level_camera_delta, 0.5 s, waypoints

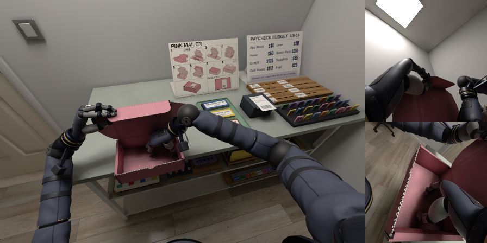R -83 512 336, 1 100 1, -100 1 -1, 52, tips 15 13 124, 23 79 125, 7 80 125, -10 40 66, -21 39 60. L -222 316 352, 94 2 35, 2 99 -11, 2, tips 19 -39 123, 25 -54 127, 9 -57 126, -10 -43 56, -22 -42 52. Base. Head -12 45. Camera 1329, 0 70 71, 100 0 0

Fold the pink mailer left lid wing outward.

R505521499499500493503t500500500i502504500m500503502r500500499l500500500 L475485490464500489532t497514501i498478497m499487499r500501504l502502505 B500500500 E501501
